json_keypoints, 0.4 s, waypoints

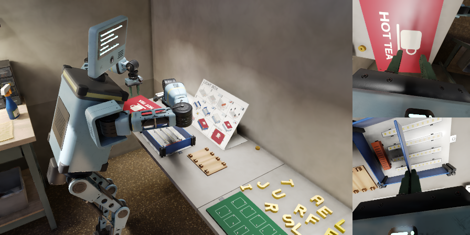R 460 -88 1012, 0 0 -100, 0 100 0, 3. L 413 320 1006, 0 0 -100, -100 0 0, 41. Base. Camera -250 -1293 1842, 46 73 -51, 85 -53 1
{"right": {"points": [460.1, -87.4, 1131.5, 460.1, -99.2, 1011.5, 460.2, -76.6, 1011.5]}, "left": {"points": [412.6, 320.1, 1126.1, 382.0, 320.5, 1006.1, 443.3, 320.2, 1006.1]}, "base": [0.0, 0.0, 0.000]}

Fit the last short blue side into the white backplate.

{"right": {"points": [430.5, 48.7, 1102.4, 430.6, 38.6, 982.4, 430.7, 58.6, 982.4]}, "left": {"points": [412.4, 320.3, 1125.8, 381.9, 320.5, 1005.8, 443.2, 320.3, 1005.9]}, "base": [0.0, -0.1, 0.000]}
